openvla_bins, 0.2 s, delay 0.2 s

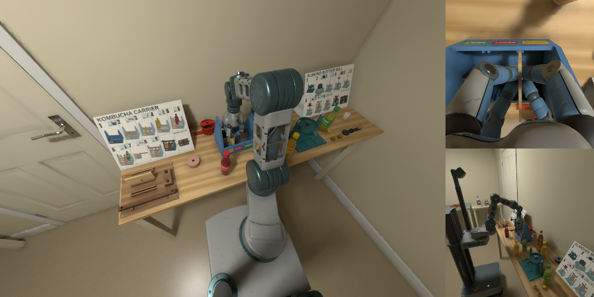R 53 -79 815, 2 63 78, -91 -31 28, 7, tips 0 -12 157, 14 0 157, 0 14 156, -12 0 157. Base. Camera 733, 0 -60 -80

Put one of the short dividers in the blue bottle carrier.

128 138 142 128 128 128 0 128 128 128 128 128 128 128 128 128 128 128 128 128 128 128
